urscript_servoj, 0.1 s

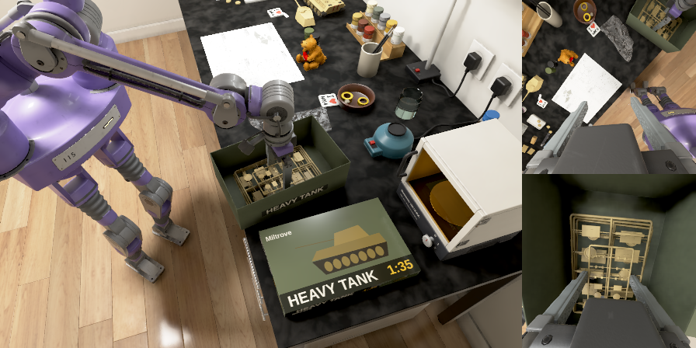R joints -28 60 114 -2 86 -26, 584 143 793, 0 0 -100, 81 -59 0, 79. L joints 38 -1 82 3 86 -38, 327 427 1160, 0 0 -100, 0 -100 0, 80. Torso joints 324. Camera 834 -322 1501, -33 50 -80, 87 48 -5
servoj([-0.4830, 1.0494, 1.9841, -0.0411, 1.4941, -0.4546]) # right
rq_move(4) # right
servoj([0.6594, -0.0175, 1.4318, 0.0512, 1.5023, -0.6611]) # left
rq_move(0) # left
set_torso([0.324])

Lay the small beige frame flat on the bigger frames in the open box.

servoj([-0.4850, 1.0646, 1.9893, -0.0479, 1.4999, -0.4522]) # right
rq_move(0) # right
